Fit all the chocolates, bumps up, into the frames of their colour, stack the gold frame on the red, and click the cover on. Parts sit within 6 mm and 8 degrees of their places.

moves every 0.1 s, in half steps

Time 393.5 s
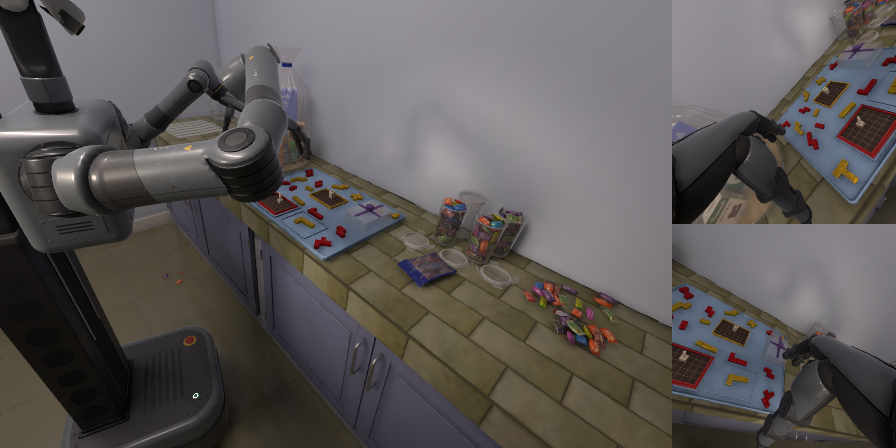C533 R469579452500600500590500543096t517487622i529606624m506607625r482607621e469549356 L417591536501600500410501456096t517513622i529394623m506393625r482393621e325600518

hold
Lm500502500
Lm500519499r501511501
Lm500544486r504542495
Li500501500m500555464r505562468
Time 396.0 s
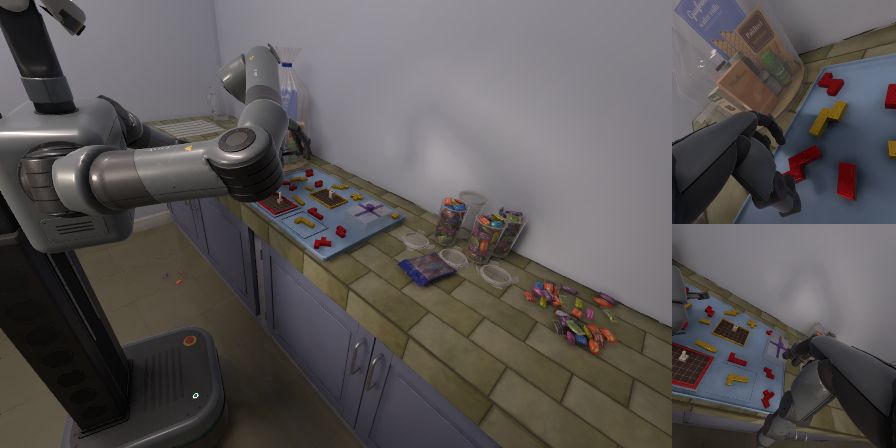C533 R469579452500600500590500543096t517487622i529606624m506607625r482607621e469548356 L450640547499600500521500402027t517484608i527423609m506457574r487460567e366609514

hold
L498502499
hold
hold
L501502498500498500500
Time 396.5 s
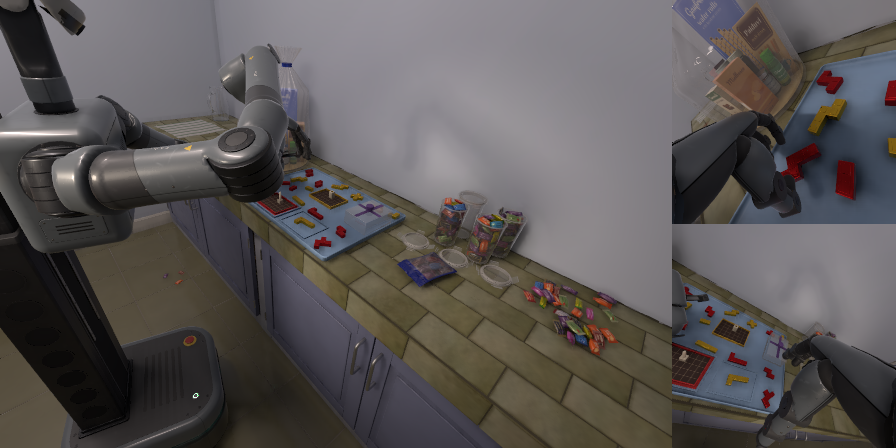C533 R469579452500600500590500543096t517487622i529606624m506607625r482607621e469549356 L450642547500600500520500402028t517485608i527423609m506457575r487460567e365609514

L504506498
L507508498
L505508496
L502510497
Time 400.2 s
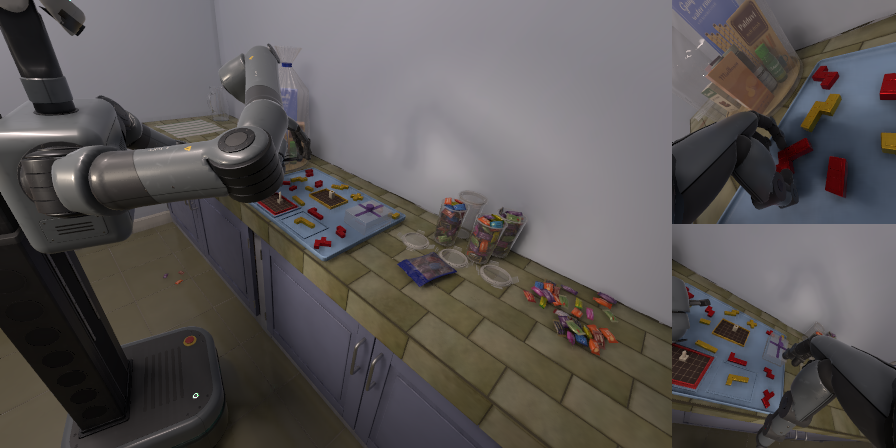C533 R469579452500600500590500543096t517487622i529606624m506607625r482607621e469549356 L452646546500600500521500402016t517477607i526431609m506456569r487460561e366610513

Lr500499499
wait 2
L500500500
L500486500
L500468497498502499500
L503456482498514499500
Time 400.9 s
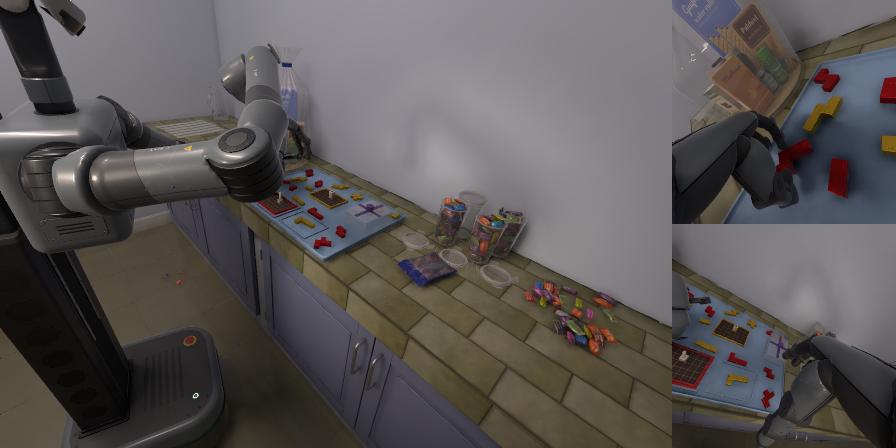C533 R469579452500600500590501543096t517487622i529606624m506607625r482607621e469549356 L452643546500600500521500402016t517477608i526432609m506456569r487459561e366609514

L505454462500526500500t500495499i499506498m500499498r500500499
L509462440500542500500
L512474419500558500500t500494498i499508497m500500497r500499498
L513488408499566502500e465496511
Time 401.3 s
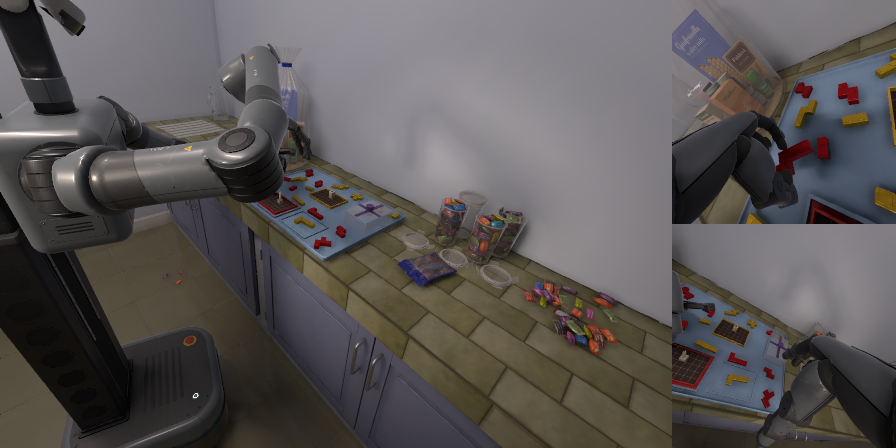C533 R469579452500600500590501543096t517487622i529606624m506607625r482607621e469549356 L453635533500600500490500401016t517477608i526432609m506456566r487458559e362609515

L514496406499568502500m500500498r500499498e467492511
L512506415497562500500e472498507
L510516428498554499500e476502502
L506526450498536499500e481504499
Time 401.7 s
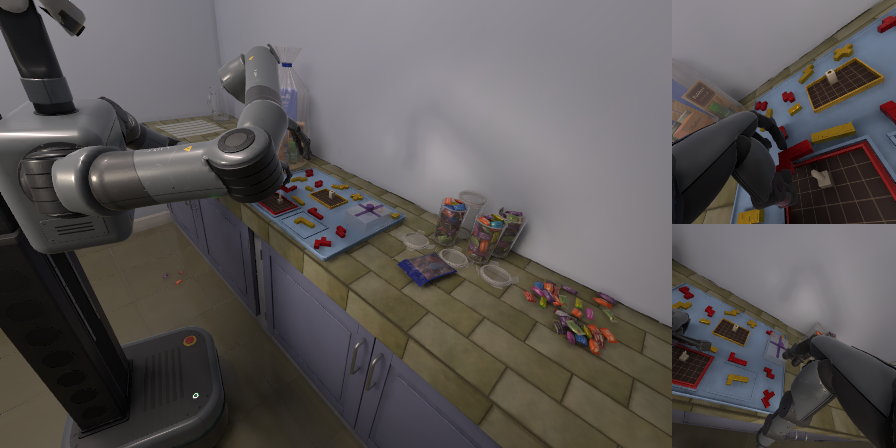C533 R469579452500600500590501543096t517487622i529606624m506607625r482607621e469549356 L456636515500600501446500416016t517477608i526432609m506456564r486457557e356608517

L503528475498518499500
L500522490499508502500
L501508498
L503500500498500499500
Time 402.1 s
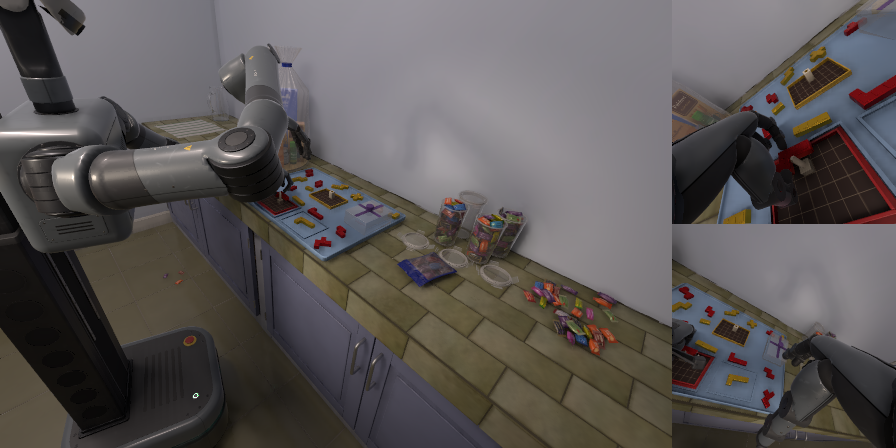C533 R469579452500600500590500543096t517487622i529606624m506607625r482607621e469549356 L456640511499600500438500421016t517477608i526432609m506456564r486457557e354609516

hold
hold
L500500500
L502502501
L502506501
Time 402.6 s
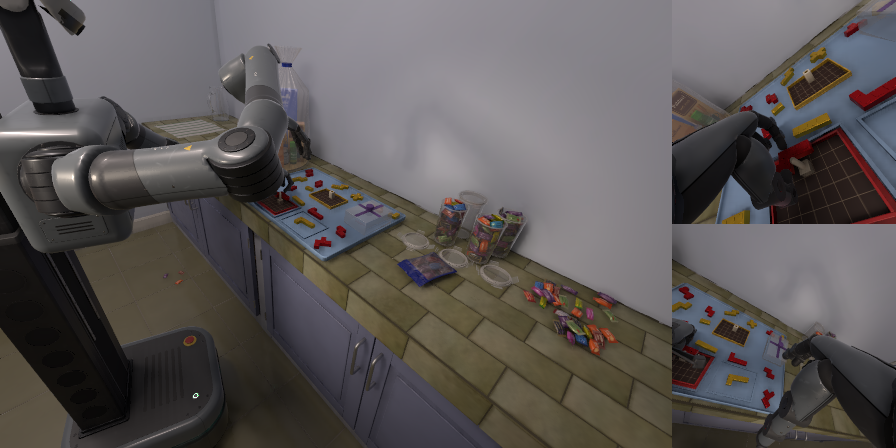C533 R469579452500600500590500543096t517487622i529606624m506607625r482607621e469549356 L457640511500600499438500421016t517477608i526432609m506456564r486457557e354609516

L501508498
L498508499
L495506496
L495506496
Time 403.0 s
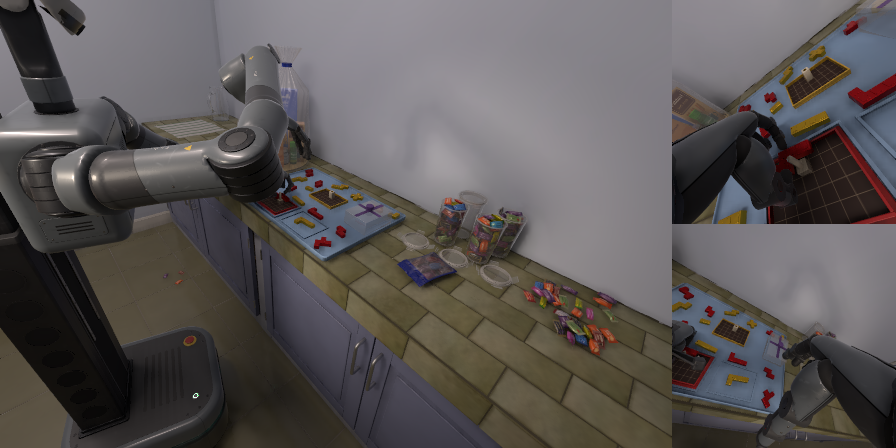C533 R469579452500600500590500543096t517487622i529606624m506607625r482607621e469549356 L457642511500600500438500421016t517477608i526432609m506456564r486457557e354609516

L498508499
L501508498
L504506498
L504504498
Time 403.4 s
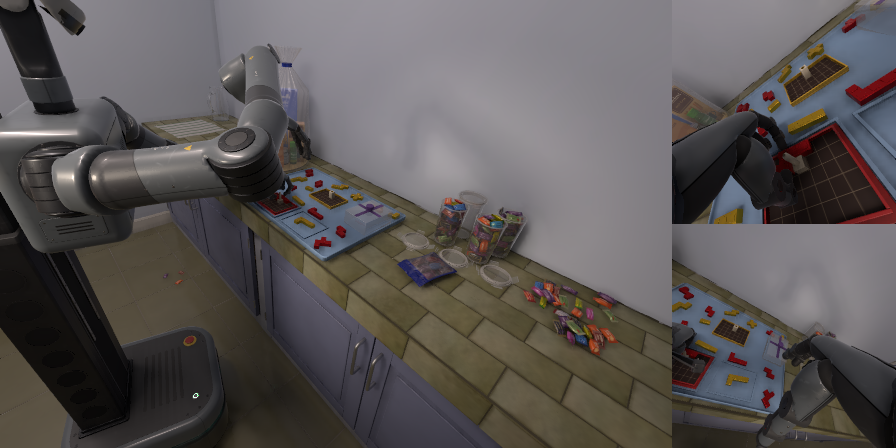C533 R469579452500600500590500543096t517487622i529606624m506607625r482607621e469549356 L457643511500600499438500421016t517477608i526432609m506456564r486457557e354610515

L501504498
L500504500
hold
hold
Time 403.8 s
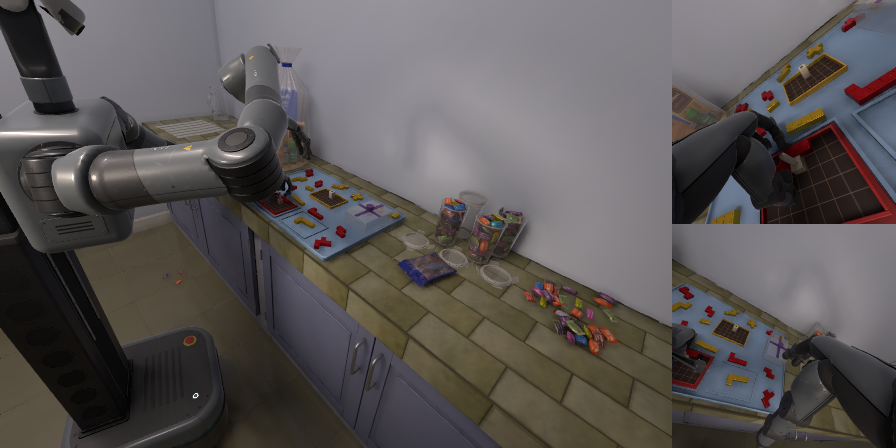C533 R469579452500600500590500543096t517487622i529606624m506607625r482607621e469549356 L457644511500600500439500421016t516477608i526432609m506456564r486457557e354610515

R504480495t500501501i500499501m500498500r500498500 Lt502495498i500506497m500499499r500500499
R511458488t500503501i500498501m500499500 Lt501498499i500503499m500500499
R528442468t500510503i500494502m500496501 Lt500501500i500499500m500501500r500500501
R549440447t500500501i500499500m500499500 L500496500m500501501r500500501
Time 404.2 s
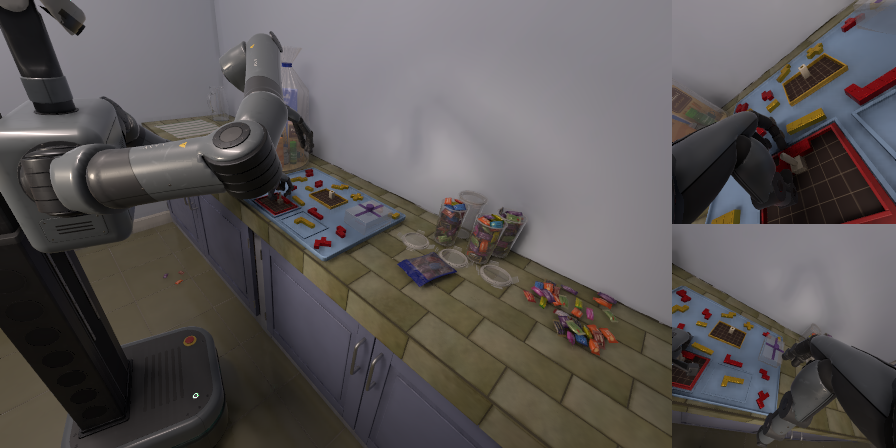C533 R472572449500600500590500543096t517491623i529603624m506605625r482605621e468546353 L457644511500600499438500421016t517477608i526432609m506456564r486457557e354610515

R567448425i500501500 L500480500t499502500i500498500
R581460413 L501462498t500504500i501495500m500500502r500501502
R584470408501500498500 L502448497t500503500m500500506r500501505
R583478410 L510444493t501496500i500504500m500500510r500502509
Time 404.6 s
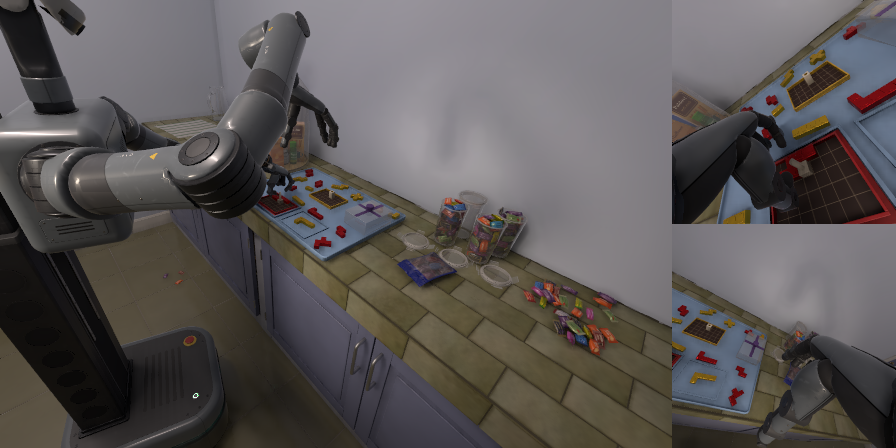C533 R488562431500600500590500543096t517489623i529604624m506605625r482605621e464545336 L457637510500600499439500421022t516480608i526427609m506456567r487458560e355609516

R576482417 L529460481500498500500i500505500
R567488428 L552484466500496500500i500505500
R548496451 L574496453502496501500t500497500r500500501e586498476
R527504473 L590500442502496501500e601494467
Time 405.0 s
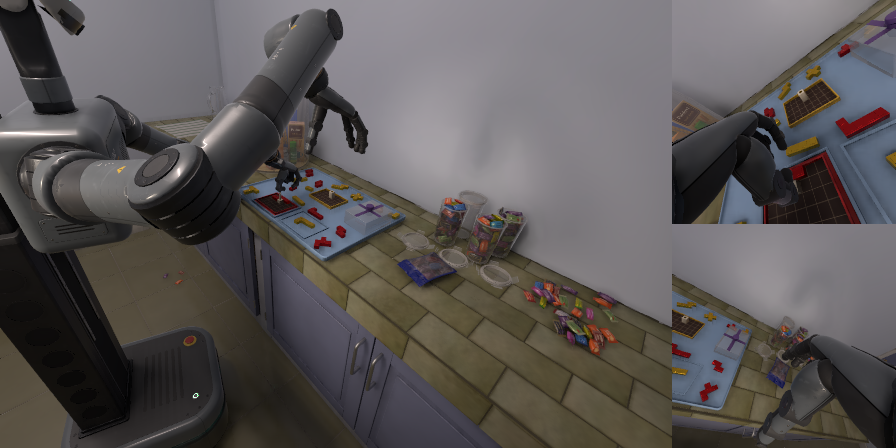C533 R502560415500600501590500543096t517489623i529604624m506605625r482605621e460546324 L468632503500600500440500420014t517475608i526433609m506456575r487460567e369608513

R511504488 L596500436501496498500t500501500i500501500e602492455
L595500438500494497500t501500499i500503499m500500499r500500499e596488449
L582500446t500500499i500501500m500500501r500500499
L567504455501496498500t500499500m500500501r500501500
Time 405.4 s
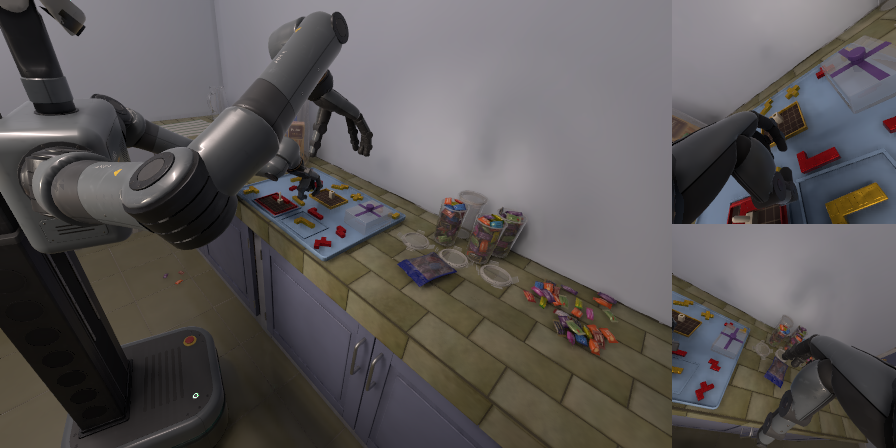C533 R504560414500600500590500543096t517489623i529604624m506605625r482605621e459547323 L488632490500600500443500418012t518474607i526435609m506456575r487460566e390606503

L543524472i500499500r500500501
L521542485
L505548496m500500499
L500540500
